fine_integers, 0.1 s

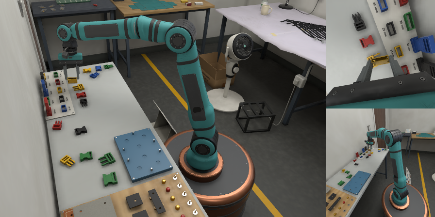R 424 -623 931, 18 13 -97, 83 -55 8, 46. Base. Camera 1007 482 1632, -61 -51 -60, -66 75 4
42422,-62280,93091,-27205,-14814,-3474,4589,0,0,0

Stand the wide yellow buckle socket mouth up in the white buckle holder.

43066,-69076,93163,-29843,-8233,-5685,3611,2,-8,1
